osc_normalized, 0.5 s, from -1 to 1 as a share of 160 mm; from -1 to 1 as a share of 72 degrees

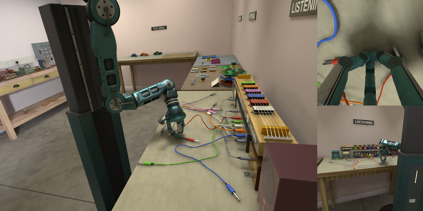R 259 172 17, 6 5 -100, -74 68 -1, 0, tips 0 -6 154, 6 3 153, -6 3 154. Base. Camera 655 -506 505, -55 75 -38, 83 56 -10

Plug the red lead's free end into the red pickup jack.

[-0.001, 0.002, 0.006, 0.000, 0.000, 0.000, 0.60, 0.000, -0.261, 0.076, 0.241, 0.141, 0.117, -0.263, 0.149, 0.126, 0.000, 0.000, 0.000]
